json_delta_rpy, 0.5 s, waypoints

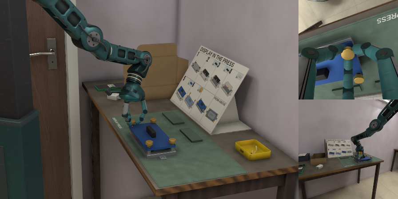R 378 -262 60, 0 -1 -100, 97 -23 0, 20, tips 0 -18 151, 15 9 151, -16 9 152. Base. Camera -1162 -755 731, 91 25 -34, 27 -96 2

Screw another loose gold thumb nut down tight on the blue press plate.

{"arm": {"position": {"x": -0.9, "y": -0.2, "z": 0.8}, "rotation": {"roll": 0.3, "pitch": -0.4, "yaw": -65.2}, "grip": 0.03, "thumb": {"thumb_x": 0.0, "thumb_y": 13.9, "thumb_z": -7.2}, "index": {"index_x": -15.3, "index_y": -8.6, "index_z": -9.1}, "middle": {"middle_x": 18.1, "middle_y": -11.0, "middle_z": -11.0}}}
